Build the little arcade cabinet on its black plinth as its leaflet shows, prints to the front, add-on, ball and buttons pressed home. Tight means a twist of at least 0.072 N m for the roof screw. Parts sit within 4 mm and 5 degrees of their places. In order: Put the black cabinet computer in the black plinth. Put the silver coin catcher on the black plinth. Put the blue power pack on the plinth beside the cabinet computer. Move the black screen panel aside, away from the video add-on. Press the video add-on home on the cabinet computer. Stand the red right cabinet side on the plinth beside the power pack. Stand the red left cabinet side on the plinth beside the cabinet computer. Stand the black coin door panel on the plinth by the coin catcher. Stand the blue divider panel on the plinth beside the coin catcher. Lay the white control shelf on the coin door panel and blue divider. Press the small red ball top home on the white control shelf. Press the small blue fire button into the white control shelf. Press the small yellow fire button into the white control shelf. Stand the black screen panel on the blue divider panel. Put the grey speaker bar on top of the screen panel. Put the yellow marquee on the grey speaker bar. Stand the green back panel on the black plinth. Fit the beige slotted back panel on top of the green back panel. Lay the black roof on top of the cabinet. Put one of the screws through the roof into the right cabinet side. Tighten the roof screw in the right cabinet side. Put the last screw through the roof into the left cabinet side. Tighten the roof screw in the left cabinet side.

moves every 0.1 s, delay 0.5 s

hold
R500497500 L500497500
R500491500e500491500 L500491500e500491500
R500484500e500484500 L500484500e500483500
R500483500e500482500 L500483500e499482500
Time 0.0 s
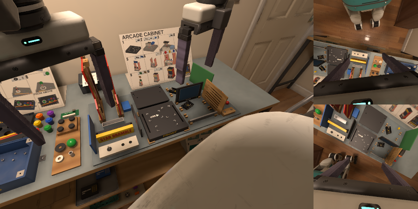C544 R528557342500600500575500566128e598504316 L461554295500600500425500434128e413499237 E458545

R500489500e500488500 L500489500e499488500
L500496500
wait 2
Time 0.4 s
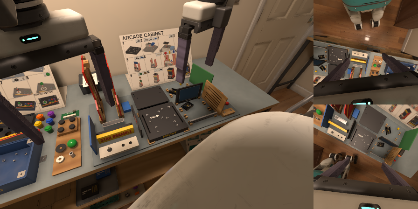C544 R529557342500600500575500566128e598504316 L461554295500600500425500434128e414499237 E458545

hold
hold
B500500498
B498500492
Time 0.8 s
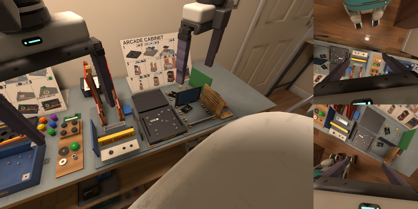C544 R528557342500600500575500566128e598503316 L461555295500600500425500434128e413498237 E458545

B495500483
B491500472
R502500499 B489500461
L501500500 B486501452
R501500500 B484501445
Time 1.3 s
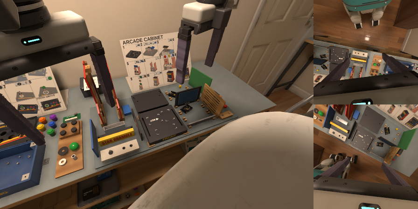C544 R529557342500600500575500566128e598503317 L461554295500600500425500434128e414498237 E458545

L501500500 B482501438
B481501431
R501500500 B479502427
B478502424
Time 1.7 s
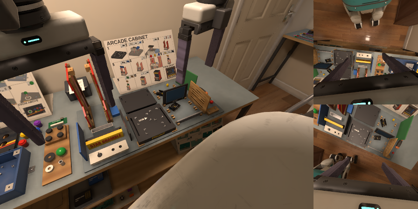C544 R529557342500600500575500566128e596504318 L461554295500600500425500434128e413498236 E458545

B478501422
B478501422
B479502423
B479502426
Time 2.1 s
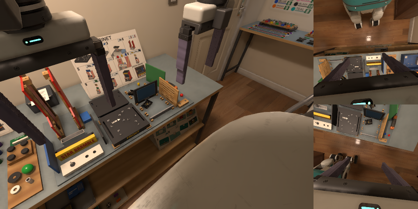C544 R529557342499600500575500566128e595504319 L461554295500600500425500434128e412498236 E458545

B480501430
B482501435
B484501442
L499500500 B486501450
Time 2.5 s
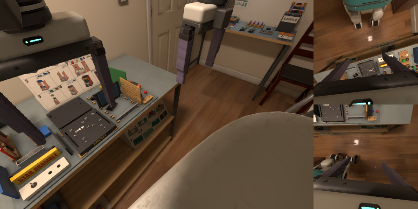C544 R529557342499600500575501566128e594504320 L461554295500600500425500434128e412498235 E458545

B488500459
R499500500 B491500468
L499500500 B494500478
B496500488
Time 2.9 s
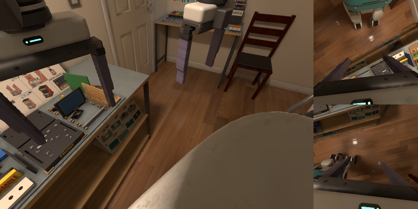C544 R529557342499600500575501566128e595504319 L461554295500600500425500434128e412498236 E458545

R498500500 B502500496
B512500500
B525500501
B537500500
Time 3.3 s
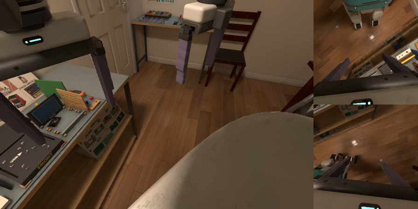C544 R529557342499600500575501566128e597504317 L461554295500600500425500434128e413498237 E458545

B548500499
B555500499
B560500499
B561500499
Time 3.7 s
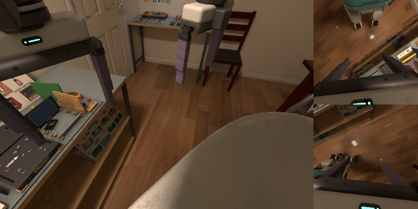C544 R528557342499600500575500566128e598504316 L461554295500600500425500434128e414499237 E458545

B560500499
B557500499
B551500499
B541500499
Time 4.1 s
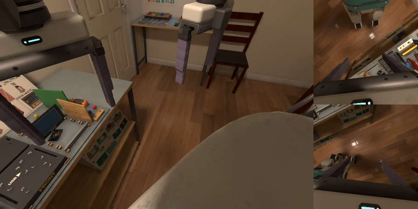C544 R528557342499600500575500566128e600504314 L461554295500600500425500434128e416498235 E458545

R501499499 B530500500
B518500500
B506500501
B501500509
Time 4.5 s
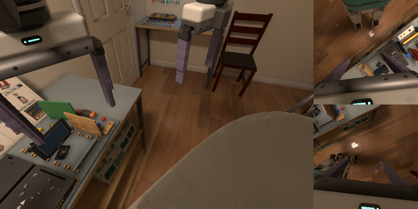C544 R529557342500600500575500566128e600503314 L461554295500600500425500434128e416498235 E458545

B503500522
L498500500 B507500536
R497501502 B509500548
B511501558
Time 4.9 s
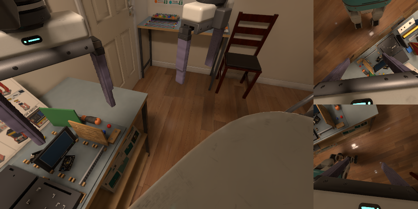C544 R529557342500600500575500566128e598503316 L461554295500600500425500434128e414498237 E458545

L500500498 B513501565
B514501570
R498500500 B513501573
R499500500 B513501572
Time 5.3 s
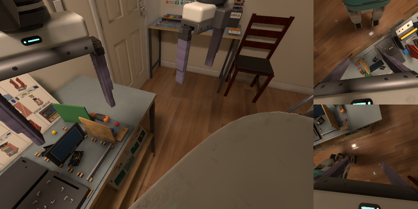C544 R528557342499600500575500566128e600503314 L461554295500600500425500434128e414498239 E458545

B513500569
B512500563
B510501554
B507501544
